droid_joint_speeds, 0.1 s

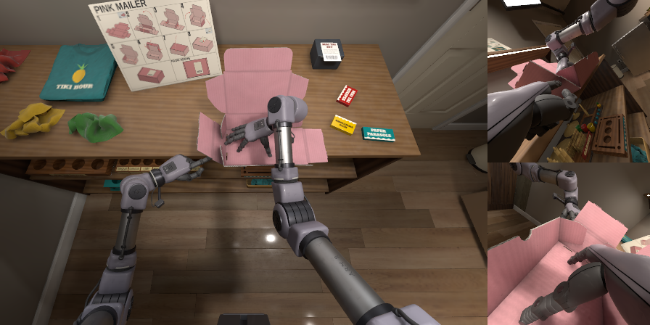R joints 35 -15 76 30 -109 -72, 537 -38 869, -8 5 -100, -5 100 5, 96, tips 53 -14 118, 26 106 124, 5 153 102, -20 145 98, -45 124 83. L joints -7 21 115 74 -59 -54, 452 180 843, 30 -43 -85, -48 71 -52, 0, tips 42 -84 85, 30 -143 98, 5 -40 64, -11 -37 58, -27 -36 55. Torso joints 519. Base. Head 0 69. Camera 216 0 1526, 36 0 -93, 0 -100 0

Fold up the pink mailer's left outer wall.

[0.00, 0.00, 0.00, 0.00, 0.00, 0.00, 0.00, 0.000, 0.000, 0.000, 0.000, 0.000, 0.000, 0.000, 0.000, 0.000, 0.000, 0.000, 0.000, 0.000, 0.000, 0.000, 0.66, -0.01, -0.08, 0.01, -0.90, 0.23, 1.00, 0.000, 0.000, 0.000, 0.000, 0.000, 0.000, 0.000, 0.000, 0.000, 0.000, 0.000, 0.000, 0.000, 0.000, 0.000, -0.001, 0.000, 0.000, 0.00, 0.00, 0.00]
